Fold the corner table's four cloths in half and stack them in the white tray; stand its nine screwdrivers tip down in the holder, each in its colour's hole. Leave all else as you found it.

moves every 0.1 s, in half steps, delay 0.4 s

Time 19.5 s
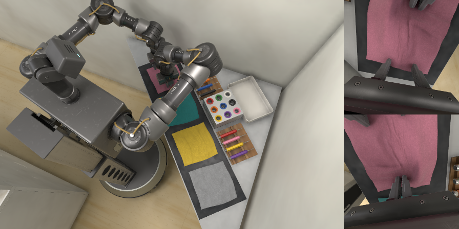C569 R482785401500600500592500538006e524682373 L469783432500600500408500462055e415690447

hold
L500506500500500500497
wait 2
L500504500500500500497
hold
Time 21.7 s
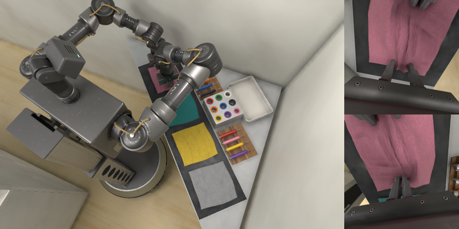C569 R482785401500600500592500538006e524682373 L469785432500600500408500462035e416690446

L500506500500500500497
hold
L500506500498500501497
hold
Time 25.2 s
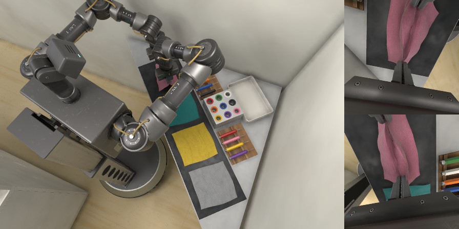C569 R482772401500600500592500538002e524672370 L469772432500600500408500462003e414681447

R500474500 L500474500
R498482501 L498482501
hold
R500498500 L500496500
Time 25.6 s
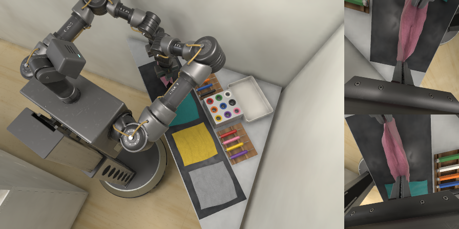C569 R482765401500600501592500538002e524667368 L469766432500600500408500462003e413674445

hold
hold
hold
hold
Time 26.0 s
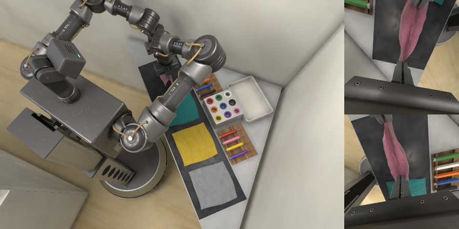C569 R482761402500600500592500538002e524664367 L469762432500600500408500462003e413671445

hold
hold
hold
hold
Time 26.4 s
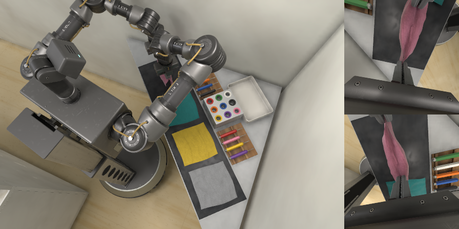C569 R482761401500600500592500538002e524664367 L469761432500600500408500462003e413671445

R498494501500496500500 L493494499502496499500
R496486504500490500500 L486488498502490499500
R494478510500484500500 L479480497500484500500
R490474512500480500500 L474474497500480500500e478474509
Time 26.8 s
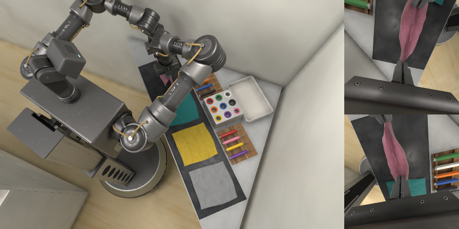C569 R482761401500600500592500538002e524664367 L469761432500600500408500462003e413671445

R491472513500478500500 L471470497500478500500e476464505
R490470512500476500500 L470470495500476500500e474466506
R491470513500476500500 L469470496498476501500e473476509
R491470513500476500500 L470470497498478501500e471478510
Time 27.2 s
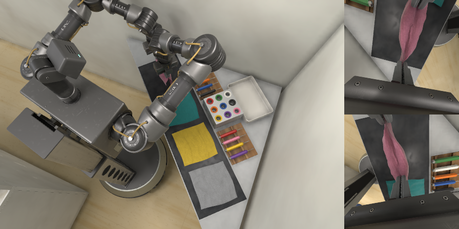C569 R481759402500600500590500544002e523662367 L467759432500600500410500456003e410670447

R491472513499478498500 L471472497500478500500e473470505
R491470513499478498500 L470472495500476500500e473464500
R490472512500476500500 L469470496500476500500e473468500
R490472512500476500500 L469470496500478500500
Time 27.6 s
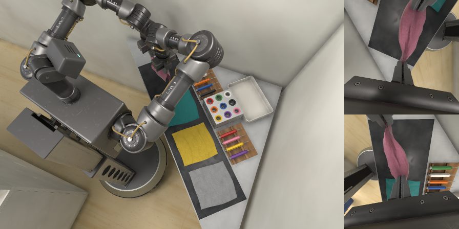C569 R479753405500600500581500559002e520657367 L460753431500600500419500441003e405663448

R491470513500478500500 L471472497500478500500
R491472513500478500500 L472472498498478501500
R494478510500482500500 L477478498498482501500
R496484506500486500500 L483484497501486502500
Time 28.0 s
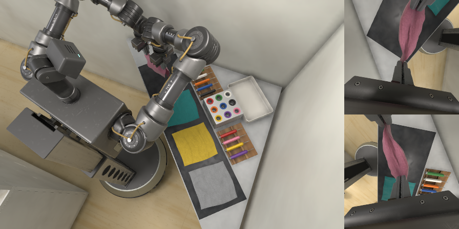C569 R477747408500600500570500571002e517653367 L454747430501600501430501428003e399657449

R499492503 L492492497
L497496499
R500500500
hold
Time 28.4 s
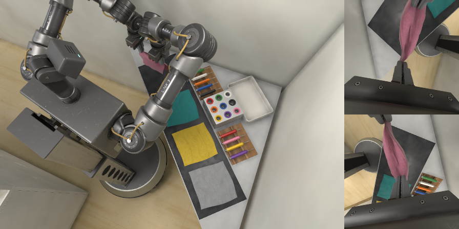C569 R476741411500600500558500581002e514649367 L448741430501600500442500419003e393653451

hold
hold
hold
hold
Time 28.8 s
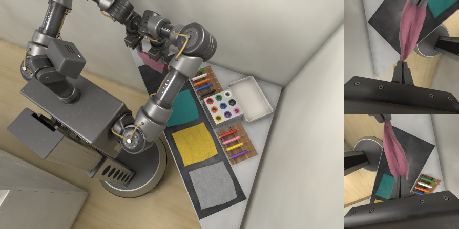C569 R475740411500600500556500583002e513649367 L447740429500600501444500417003e392653450

hold
hold
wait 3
B500500495
B500500488
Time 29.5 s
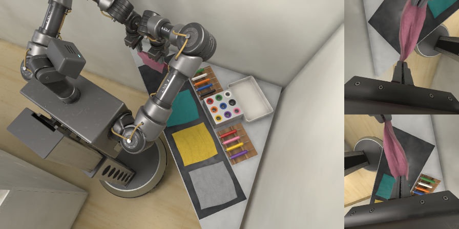C569 R475740411500600500556500583002e513649367 L447740430500600501444500417003e392653450

B500500479
R504500498 B500500472
L503500496 B500500464
R503500496 B500500458
B500500452
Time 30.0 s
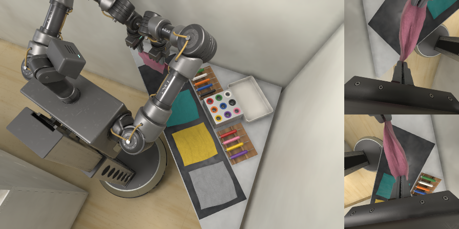C569 R477740410500600500557500582002e514649365 L449740429500600501443500418003e394653450

B500500445
B500500440
B500500435
L502500499 B500500431
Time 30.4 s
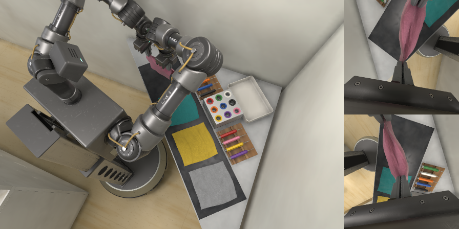C569 R486740400500600500566500575002e517649353 L461740422500600501434500425003e407653450

B500500427
B500500422
R501498497 B500500419
L499498498 B500500417
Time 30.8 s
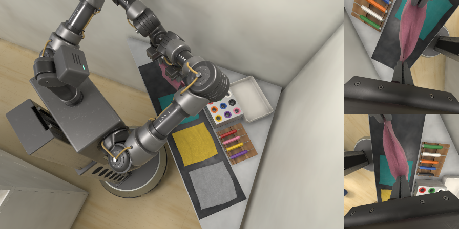C569 R498740382500600500579500562002e521649332 L477740409500600501421500438003e429653446

B500500415
B500500414
B500500413
B500500413
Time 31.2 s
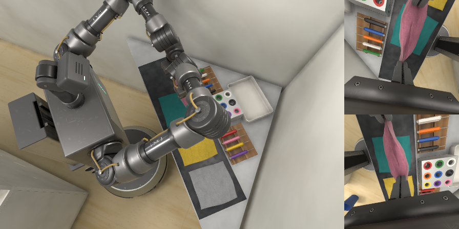C569 R509740357500600500591500542002e519649304 L495740388500600501409500458003e455653436

B500500415
B500500417
B500500420
B500500422
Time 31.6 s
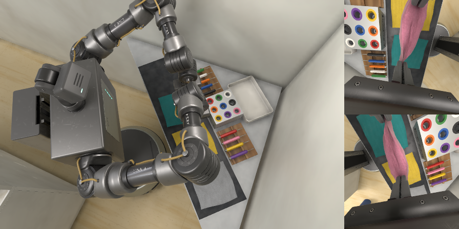C569 R514740328500600500598500518002e510648273 L508740361500600501402500482003e481653418

B500500427
B500500430
B500500434
B500500440
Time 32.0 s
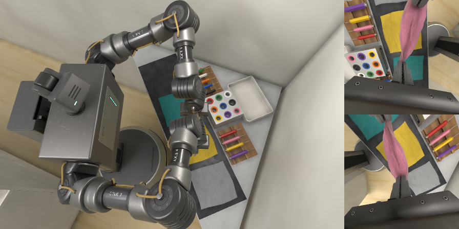C569 R511740300500600500600500493002e494648247 L513740333500600501400500506003e502653394

L499500503 B500500446
R499500503498500501500 B500500452
B500500459
R501500502 B500500465
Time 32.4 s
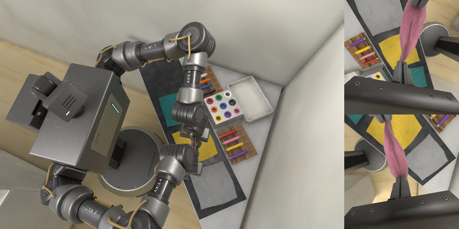C569 R503740277500600500596500474002e476648229 L512740310501600500404500526003e514653371

Re499494503 L501500502 B500500473
R501500502 B500500480
B500500488
L502500504 B501500495
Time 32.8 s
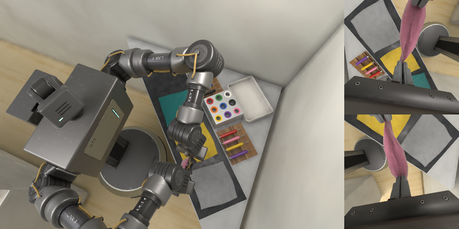C569 R496740264500600500592500461002e461648219 L509740294501600500408500539003e519653354

B509500499
B524500501
B539500501
R511506495 B549500501
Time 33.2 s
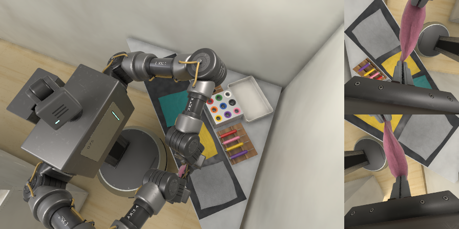C569 R493740258500600499590500456002e454648216 L507740288501600500410500544003e521653346

B551500500
B546500500
B533500500
B516500500
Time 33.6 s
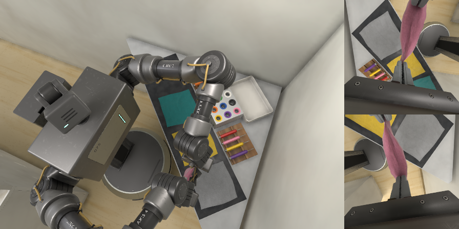C569 R502740254500600499590499456002e462648212 L517740284501600500410501544003e529653342

L489494505 B504500504
B499500513
B499500525
B500500536
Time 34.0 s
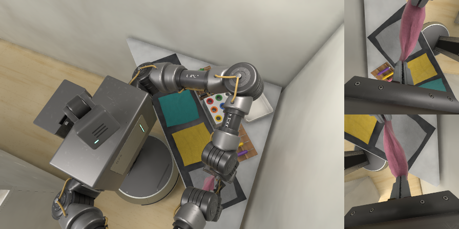C569 R520741246499600500590501456002e479648204 L535741276500600501410500544003e546653334

B500500546
R504500503 L502500504 B500500555
L498498505 B500500563
B500500569
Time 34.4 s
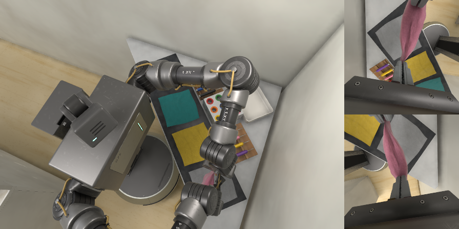C569 R521740251500600500592500460002e484648205 L534740281501600500408501540003e546653338

R499500503 B500500574
B500500577
L501500502500498500500 B500500579
R498498501500498500500 B500500582
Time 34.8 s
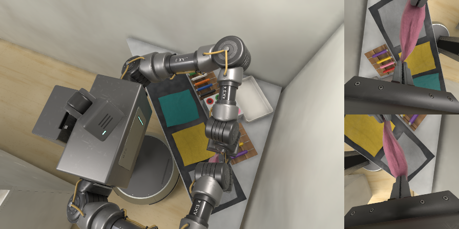C569 R531740268500600499597500476002e500648216 L538740301501600500403501524003e541653357

R498498501 B500500581
B500500577
R499500498 B500500573
B500500568
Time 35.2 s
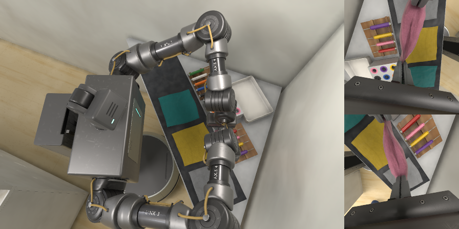C569 R538740295500600499600500499002e519648236 L538740328500600500400500500003e527653382

B500500560
L499500498 B500500552
B500500542
R501500497 B500500533
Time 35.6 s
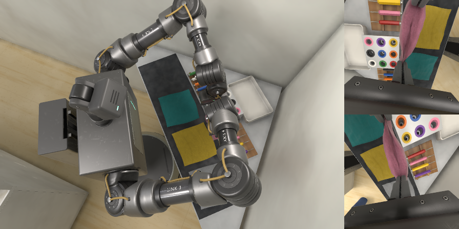C569 R539740321500600499597500523002e534648261 L532740354500600500403500477003e508653405

R502500495 L501498497 B500500522
B500500511
R500500496500502500500 L500498496500502500500
hold
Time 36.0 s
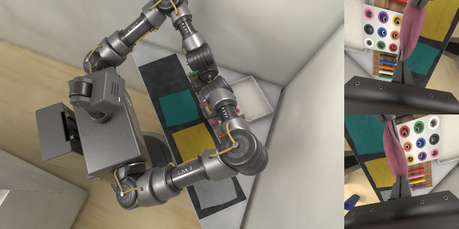C569 R536740338500600499593500536002e541648279 L524740369500600500407501464003e493653417

hold
hold
hold
hold
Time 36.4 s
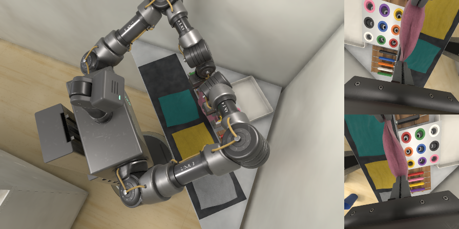C569 R536740341500600499592500538002e542648283 L523740372500600500408500462003e488653420

R515500504501500497500 L515500504501500497500e498490492
R532500511502500495500 L532500511502500495500e498482483
R553502516504500491500 L554502518504500491500e502486481
R566502520505500488500 L567502522505500488500e509498482
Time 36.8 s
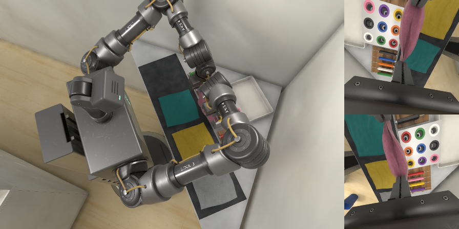C569 R536740341500600499592500538002e542648283 L523740371500600500408500462003e488653420

R574502523506500486500 L575502525506500486500e512506483
R575502525506500486500 L575502525506500486500e512508483
R573502526506500486500 L573502524506500486500e513510482
R573502524506502486500 L573500524506500486500e516518487
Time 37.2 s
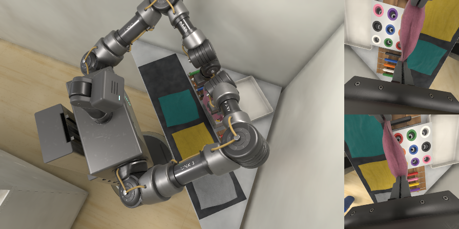C569 R544740343504600501592495538002e542648284 L531740374505600502408505462003e489650417

R574502523505502484500 L575502525506502486500e518520487
R574502523505500484500 L575504525506502486500e516518483
R575502525507500483500 L575504525505500484500e517518480
R573504524508500485500 L573506524505500484500e516520483
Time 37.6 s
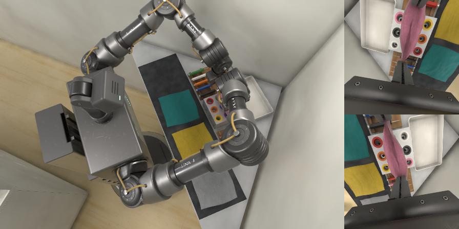C569 R559741348514599506591485538002e543650286 L546741379514599506409516462003e491652413

R571508525506500486500 L571508525505500484500e516520483
R566512525506500486500 L568510524506500486500
R562516525506500486500 L562516525506500486500
R560518526504500487500 L562520525506500486500
